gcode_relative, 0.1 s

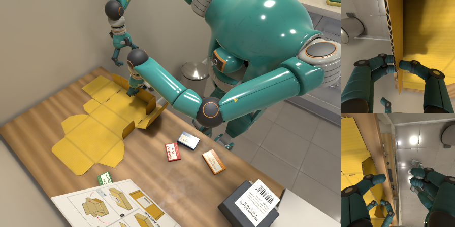R 399 -381 86, 0 9 -100, -96 -26 -3, 48, tips 0 -33 130, 12 32 130, -12 32 131. L 431 -215 47, -5 -32 -94, 97 23 -13, 0, tips 0 10 128, 12 -6 130, -12 -5 131. Base. Camera 645 347 655, -34 -49 -80, -83 56 1

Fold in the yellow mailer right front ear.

T1 G91 G1 X1.8 Y-0.4 Z-3.0
